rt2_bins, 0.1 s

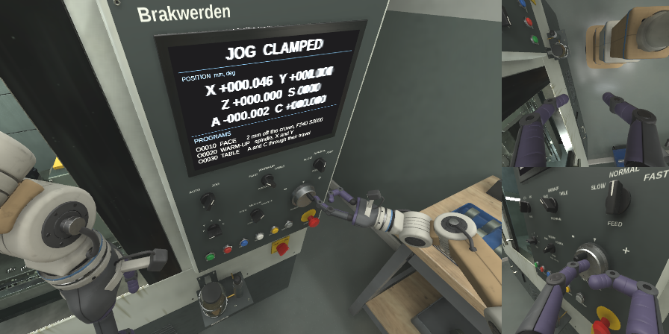R 453 -321 1153, 68 73 -5, 74 -68 0, 0, tips 0 -1 147, 0 11 108. L 264 129 1232, 0 0 -100, -100 -1 0, 52, tips 0 35 146, 0 -34 147. Base. Head -15 40. Camera 97 -25 1627, 74 -20 -64, -26 -97 0

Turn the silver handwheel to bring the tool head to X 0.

0 128 128 128 128 128 128 255 128 129 126 128 128 128 128 128 128 128 128 128 149 128 128 128 128 128 128 128 128 128 128 128
